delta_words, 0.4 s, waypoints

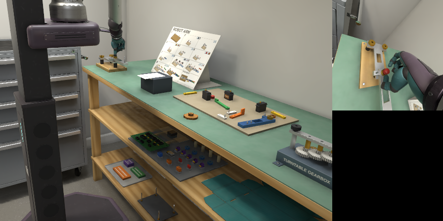R -287 363 1836, 2 100 6, -7 -6 100, 17, tips 17 24 106, 17 69 108, 7 44 72, -10 40 62, -21 39 57. Base. Camera 1301, 1 36 93, 100 -4 0

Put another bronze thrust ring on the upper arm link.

R right 2 up 52 near 3 tipnear 1 cw 1 close 1t500500500i500500500m500500501r500500504l500500502 B500500500
